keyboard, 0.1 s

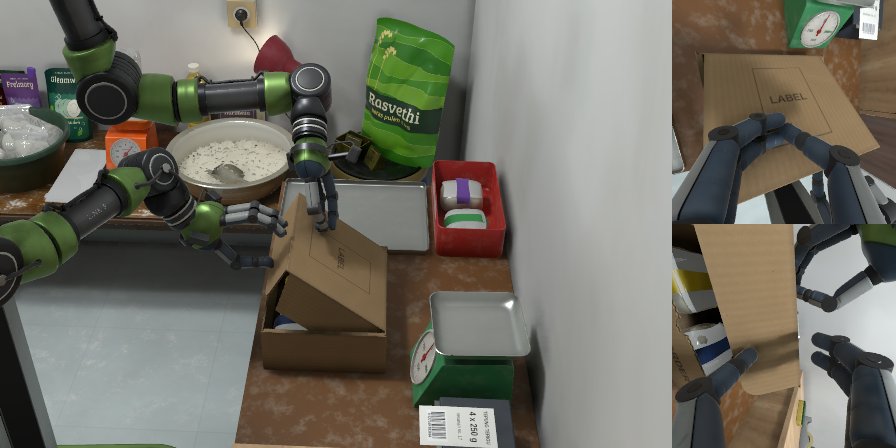R -107 890 1143, 95 31 -4, 31 -95 -1, 59, tips 0 -38 145, 12 38 147, -12 38 147. L -19 893 1203, 18 91 -38, -23 -34 -91, 0, tips 0 4 141, 12 -7 144, -12 -7 144. Base. Camera 1098, 0 60 80, 100 0 0

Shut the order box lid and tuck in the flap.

R> d2 f9 L> a3 f5 thumb 0 9 4 index 0 -6 3 middle 0 -7 3
